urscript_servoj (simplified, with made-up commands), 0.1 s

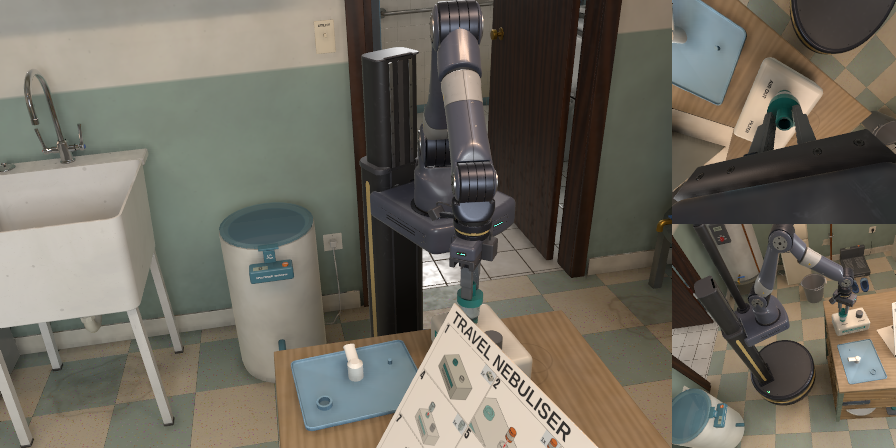R joints 32 36 90 0 54 -62, 438 -239 152, 0 0 -100, -49 87 0, 27. Torso joints 530. Base. Camera 1190 -926 834, -78 42 -47, 51 86 -7
servoj([0.5626, 0.6327, 1.5624, -0.0042, 0.9443, -1.0769])
rq_move(192)
set_torso([0.530])
set_base([0.000, 0.000, 0.0000])

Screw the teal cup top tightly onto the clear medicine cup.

servoj([0.5629, 0.6325, 1.5623, -0.0041, 0.9446, -1.0758])
rq_move(255)
set_base([0.000, 0.000, 0.0004])
